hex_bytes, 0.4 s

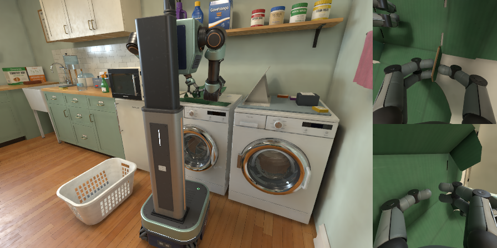R 105 316 1471, -65 64 41, -55 -77 33, 12, tips 0 -15 129, 12 15 131, -12 14 130. L 69 295 1590, 32 93 -20, -78 38 50, 6, tips 0 15 130, 12 -9 131, -12 -9 131. Base. Camera 1195, -1 35 94, 100 3 0

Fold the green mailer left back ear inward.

800800800800800800CAE800800800800800800800800800800800800800800800FFF8007EC7ED8008107FB8008127F0800800800
